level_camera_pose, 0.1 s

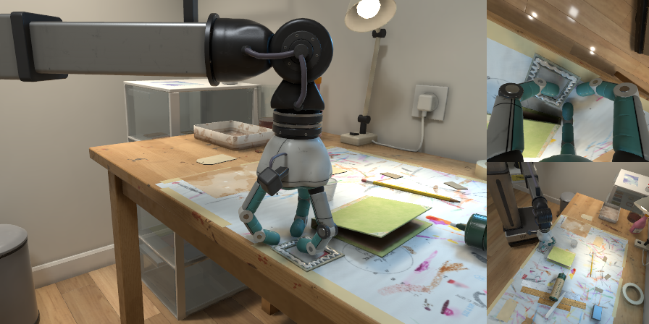R 67 242 458, 0 100 0, -58 0 82, 29, tips 0 -23 132, 20 11 132, -20 11 132. Camera 241, 0 27 96, 100 -2 0
R517561365500600500442500582029t500500500i500500500m500500500

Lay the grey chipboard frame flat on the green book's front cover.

R517561365500600500442500582023t500504501i497498501m503498501
